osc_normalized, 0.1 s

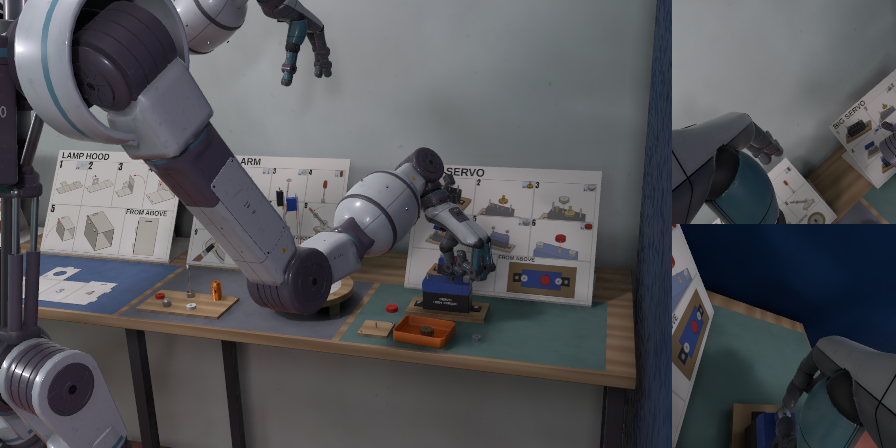R 684 -440 82, -1 1 -100, -29 -96 0, 2, tips 24 41 133, 27 73 135, 9 54 86. L 636 -94 513, 0 0 -100, -100 0 0, 119, tips 21 14 152, 30 -130 154, 6 -130 154. Base. Camera -727 -1016 704, 80 51 -31, 52 -85 -5

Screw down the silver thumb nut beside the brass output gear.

[0.001, -0.004, 0.007, 0.000, -0.002, 0.139, 0.96, 0.001, -0.006, 0.000, 0.000, 0.006, 0.000, 0.000, 0.000, 0.000, 0.000, 0.000, 0.000, 0.000, 0.000, 0.000, -1.00, 0.000, 0.000, 0.000, 0.000, 0.000, 0.000, 0.000, 0.000, 0.000, 0.000, 0.000, 0.000]
